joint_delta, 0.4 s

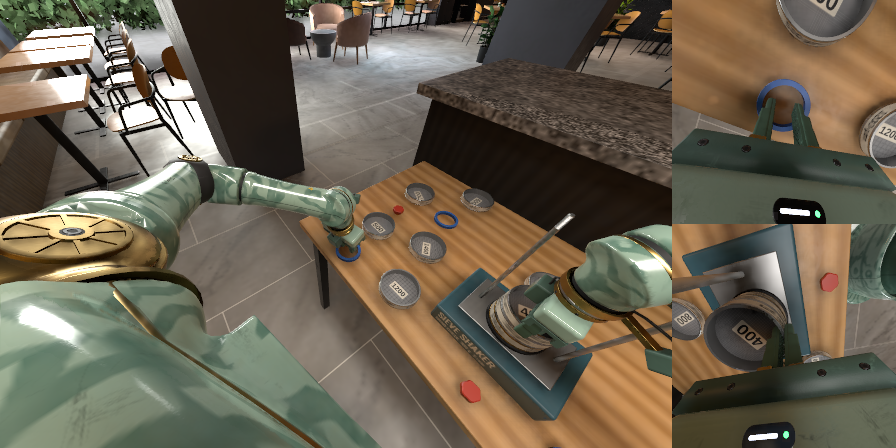R joints 98 33 -97 106 -125 99 148, 475 -126 155, 0 0 -100, -97 26 0, 4. L joints 64 57 -80 108 75 -79 -104, 490 282 30, 26 -2 -96, -5 -100 1, 24. Torso joints 263. Base. Camera 158 51 576, 51 43 -74, 64 -77 0

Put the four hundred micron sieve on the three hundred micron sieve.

R499501500501499499500496 L485491497482478520493500 B500500500
